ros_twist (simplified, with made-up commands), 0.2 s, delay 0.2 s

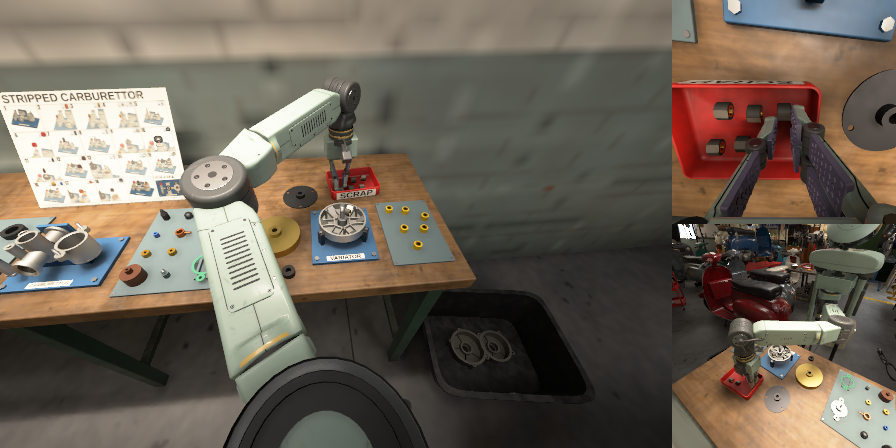R 836 -75 37, 0 0 -100, -10 99 0, 14. Base. Head -5 46. Camera 236 -7 483, 69 -6 -72, -9 -100 0

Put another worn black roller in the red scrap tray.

twist: {linear: {x: 0.000, y: 0.000, z: 0.007}, angular: {x: 0.00, y: 0.00, z: 0.00}}
gripper: {position: 0.029}
cmd_vel: {linear: {x: 0.000, y: 0.000}, angular: {z: 0.00}}
head: {pan: 0.00, tilt: 0.00}
